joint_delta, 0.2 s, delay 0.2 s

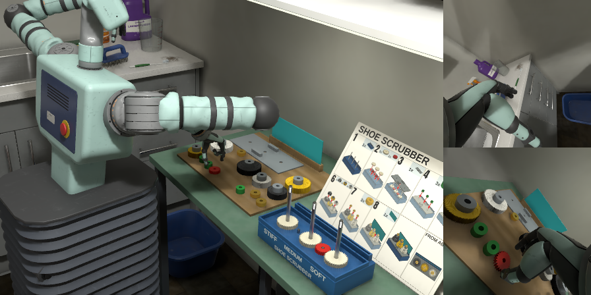R joints 86 47 -94 131 74 -112 150, 405 -98 52, -1 -7 -100, 100 -9 0, 30, tips 13 10 104, 13 68 105, 5 37 62. L joints 109 121 -76 126 119 -110 103, 380 452 342, 0 0 -100, -76 -64 0, 81, tips 13 10 103, 18 -89 104, 3 -90 105. Torso joints 220. Base. Camera -543 -1285 862, 57 69 -45, 78 -63 2

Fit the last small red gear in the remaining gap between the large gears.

R460483481474443513496501t500500500i501500500m500500499
